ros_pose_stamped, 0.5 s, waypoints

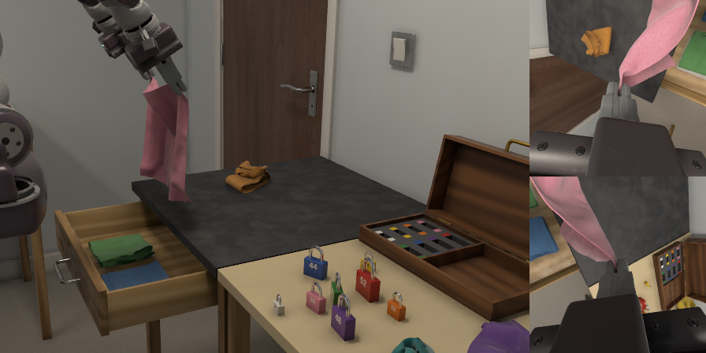R 420 -103 1147, 53 9 -84, 85 -7 52, 2. L 416 102 1147, 53 0 -85, -85 -2 -53, 3. Base. Camera 10 -1281 1363, 44 84 -31, 89 -46 2
right_pose: {position: {x: 0.4201, y: -0.1028, z: 1.1472}, orientation: {x: 0.693, y: 0.665, z: 0.231, w: 0.156}}
right_gripper: {position: 0.0019}
left_pose: {position: {x: 0.4160, y: 0.1017, z: 1.1470}, orientation: {x: -0.688, y: 0.672, z: -0.198, w: 0.191}}
left_gripper: {position: 0.0028}
base: {forward: 0.0000, left: 0.0000, turn_left: 0.000}

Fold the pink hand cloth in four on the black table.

right_pose: {position: {x: 0.4020, y: -0.1160, z: 1.1072}, orientation: {x: 0.679, y: 0.687, z: 0.184, w: 0.180}}
right_gripper: {position: 0.0000}
left_pose: {position: {x: 0.3982, y: 0.1109, z: 1.1070}, orientation: {x: -0.688, y: 0.670, z: -0.202, w: 0.193}}
left_gripper: {position: 0.0054}
base: {forward: 0.0001, left: 0.0000, turn_left: 0.000}
